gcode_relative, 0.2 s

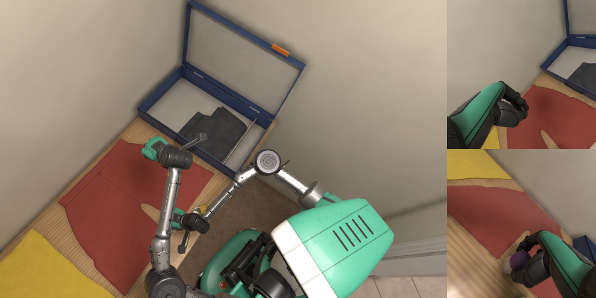R 459 176 71, 1 0 -100, 93 36 1, 37, tips 15 18 125, 24 69 126, 6 71 126, -10 40 66, -22 39 60. L 598 85 415, 1 -1 -100, -100 7 -1, 0, tips 15 -42 124, 23 -51 125, 6 -50 125, -10 -41 60, -21 -41 54. Base. Camera 274 291 1265, 21 -40 -89, -71 -69 14

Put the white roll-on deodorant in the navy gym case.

T1 G91 G1 X0.0 Y0.0 Z0.0 A0.0 B0.0 C0.0 S20.2
T1 M100 (thumb) 0.4 17.1 -3.3
T1 M100 (index) -0.8 -4.5 -1.7
T1 M100 (middle) -1.1 -9.2 -2.8
T1 M100 (ring) 0.0 -0.1 -2.1
T1 M100 (little) 0.6 -0.2 -2.2
T2 G91 G1 X0.0 Y0.0 Z0.0 A0.0 B0.0 C0.0 S0.5
